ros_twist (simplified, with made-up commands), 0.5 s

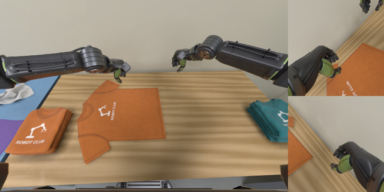R 623 -180 212, 17 5 -98, 92 36 17, 27, tips 15 26 125, 21 68 125, 4 68 125, -13 69 121, -27 71 109. L 537 114 211, 14 -4 -99, -96 25 -14, 27, tips 15 -26 124, 21 -68 125, 4 -68 125, -12 -69 122, -27 -71 109. Base. Head 0 50. Camera 101 1 592, 64 0 -77, 0 -100 0

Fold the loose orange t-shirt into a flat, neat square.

right_twist: {linear: {x: 0.000, y: 0.002, z: 0.000}, angular: {x: 0.00, y: 0.00, z: 0.00}}
right_gripper: {position: 0.028}
right_thumb: {thumb_x: 0.000, thumb_y: 0.000, thumb_z: 0.000}
right_index: {index_x: 0.000, index_y: 0.000, index_z: 0.000}
right_middle: {middle_x: 0.000, middle_y: 0.000, middle_z: 0.000}
right_ring: {ring_x: 0.000, ring_y: 0.000, ring_z: 0.000}
right_little: {little_x: 0.000, little_y: 0.000, little_z: 0.000}
left_twist: {linear: {x: 0.000, y: 0.002, z: 0.000}, angular: {x: 0.00, y: 0.00, z: 0.00}}
left_gripper: {position: 0.028}
left_thumb: {thumb_x: 0.000, thumb_y: 0.000, thumb_z: 0.000}
left_index: {index_x: 0.000, index_y: 0.000, index_z: 0.000}
left_middle: {middle_x: 0.000, middle_y: 0.000, middle_z: 0.000}
left_ring: {ring_x: 0.000, ring_y: 0.000, ring_z: 0.000}
left_little: {little_x: 0.000, little_y: 0.000, little_z: 0.000}
cmd_vel: {linear: {x: 0.034, y: 0.197}, angular: {z: 0.040}}
head: {pan: 0.00, tilt: 0.00}
